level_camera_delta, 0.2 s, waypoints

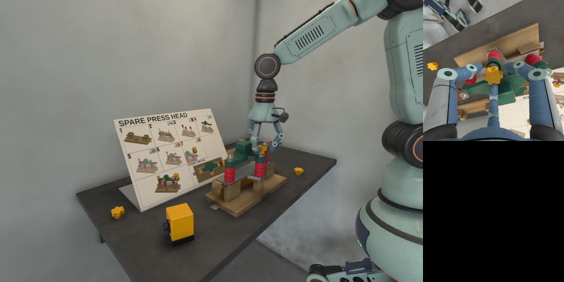R 167 216 650, 1 100 0, -99 1 11, 47, tips 0 -32 147, 27 16 146, -27 16 147. Base. Camera 391, 0 29 96, 100 -1 0

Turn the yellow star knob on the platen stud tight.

R500500500500449500501t500500500i500500500m500500500 B500500500
